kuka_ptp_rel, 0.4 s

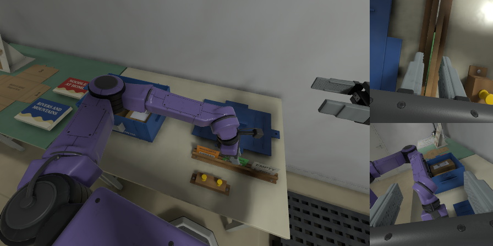R joints 155 36 9 100 78 -91 98, 492 -142 378, -3 100 -7, 99 2 -14, 94. L joints 90 30 80 109 70 66 -24, 436 -37 69, 5 -41 -91, -99 -10 -1, 26. Torso joints 686. Base. Head 25 52. Camera 118 31 615, 56 26 -79, 42 -91 0

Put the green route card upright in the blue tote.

L: PTP_REL {A1 0.16, A2 -0.02, A3 0.09, A4 -0.03, A5 0.19, A6 0.16, A7 -0.13}
L: GRIP(0.0)
